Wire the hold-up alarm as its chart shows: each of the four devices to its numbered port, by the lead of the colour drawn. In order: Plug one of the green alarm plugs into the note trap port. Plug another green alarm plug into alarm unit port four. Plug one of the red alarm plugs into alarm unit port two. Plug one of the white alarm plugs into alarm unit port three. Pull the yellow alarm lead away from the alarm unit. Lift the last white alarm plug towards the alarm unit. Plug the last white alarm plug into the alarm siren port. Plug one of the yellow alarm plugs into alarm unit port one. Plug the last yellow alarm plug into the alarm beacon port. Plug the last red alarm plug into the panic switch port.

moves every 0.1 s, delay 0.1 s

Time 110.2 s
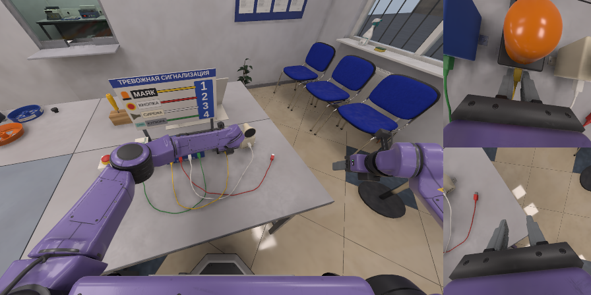C549 R608615325507587549599500485039e629598223 L504650375489590543596500526032e440583308 E500549

hold
R497501502 L500497499
R492504506500501500500 L501490495
R481509513500502500500 L497477488
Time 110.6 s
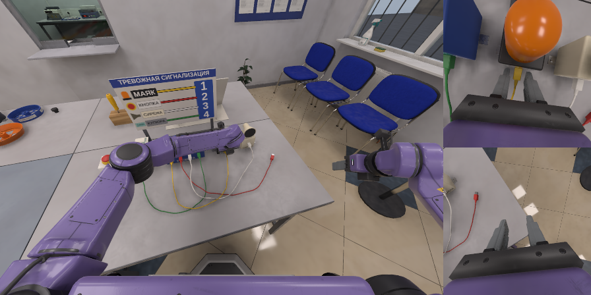C549 R608615325507587549599500485039e629597223 L503650375488590543596500527032e440583308 E500549

R468514522500504500500 L490462478
R457518529500506500500 L476457472500501500508e460475499
R452521532500507500500 L461461470
R452522533500508500500 L448471471500502501500
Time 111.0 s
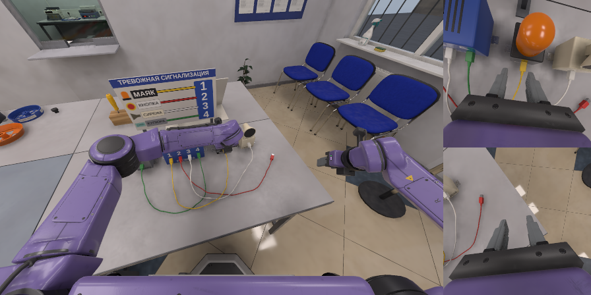C549 R595621335511587548598500478039e633583237 L497636366489589543597499526040e427575308 E500549

R453522533501508500500 L439479473
R453523532501508500500 L436485474501502501500
R451523533501508501500 L434488475
R451525534500507501500 L434489475501502501500
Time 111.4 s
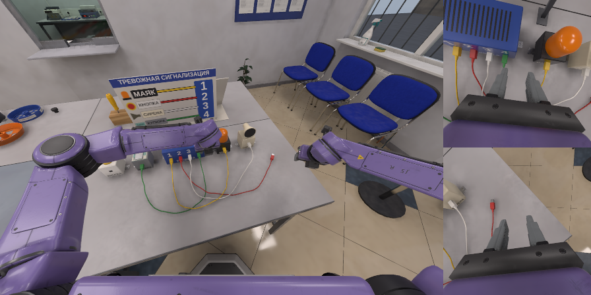C549 R582628344516587547595499470039e629562255 L479630359490589545597499523040e411571303 E500549

R452528535500507501500 L434489475
R459531533500506501500 L434489475500502501500
R469533531501505501500 L435489475500502501500
R481531525501503501500 L435489475500502501500
